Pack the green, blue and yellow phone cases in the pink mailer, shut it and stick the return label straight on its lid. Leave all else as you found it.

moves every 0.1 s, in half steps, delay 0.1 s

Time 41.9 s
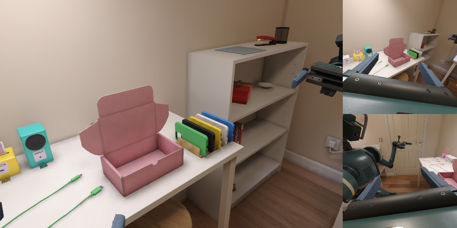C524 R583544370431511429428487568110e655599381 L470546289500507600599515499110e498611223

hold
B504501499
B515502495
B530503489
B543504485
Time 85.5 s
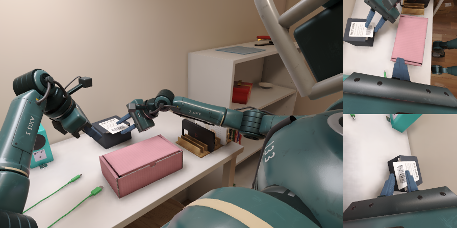C524 R449601439422559521456424547021e563584410 L446580388536583543557517420000e439569299

R492484506
R492492506
R497492503
hold
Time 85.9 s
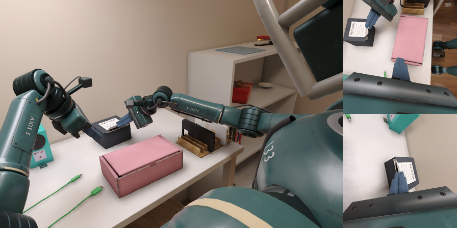C524 R448599441422558522456423547000e562582410 L446580388536583543557517420000e439569299

hold
R497480503
R495460506
R491448508
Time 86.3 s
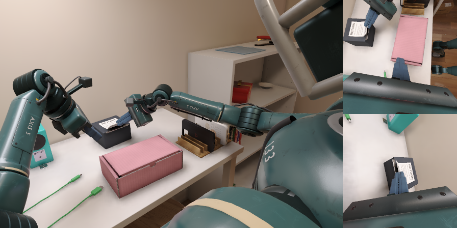C524 R447594441422558522456423547000e561580410 L446580388536583543557517420000e439569299

R490446510
R491440508
R495436506
R506436492e497476503
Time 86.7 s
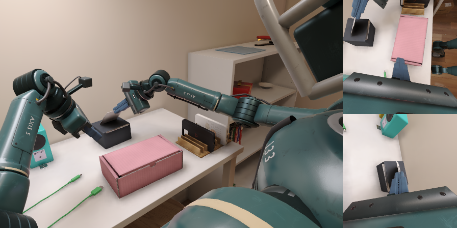C524 R445584443422558522456423547000e558574410 L446580388536583543557517420000e439569299

R520442472500502500500e511492509
R539464446498506499500
R553490425497508497500
R559506414497510497500
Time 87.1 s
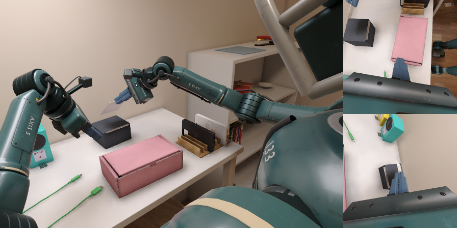C524 R451574435423559524457424549000e561572412 L446580388536583543557517420000e439569299

R560510410497510497500
R560510410497510497500
R558510413495508496500
R554512418497506497500e511520499
